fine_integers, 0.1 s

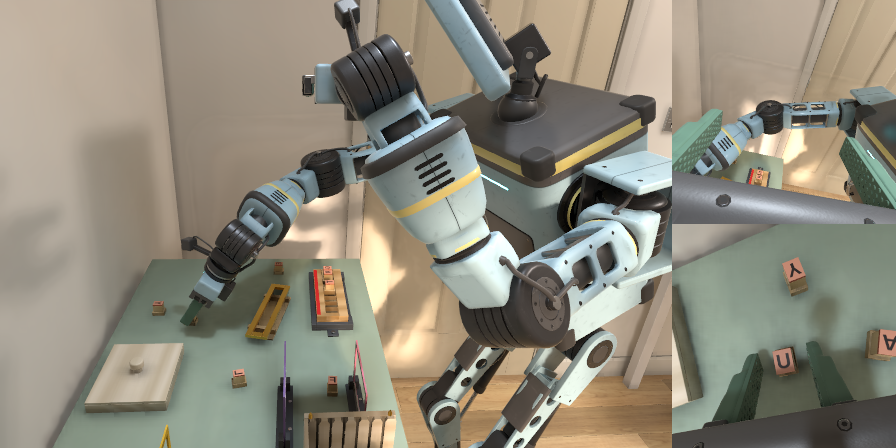R 712 -164 29, 49 -20 -85, -40 -92 -2, 42. L 464 59 530, -25 -94 -22, -97 25 2, 110. Base. Camera 737 743 651, -32 -85 -42, -94 34 4
71242,-16383,2899,28653,-6084,8304,4195,46383,5867,53008,11680,-14840,9094,11000,0,0,0

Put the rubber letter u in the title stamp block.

71244,-16381,2922,28591,-6033,8256,695,46389,5864,53002,11679,-14839,9094,11000,0,-7,-1
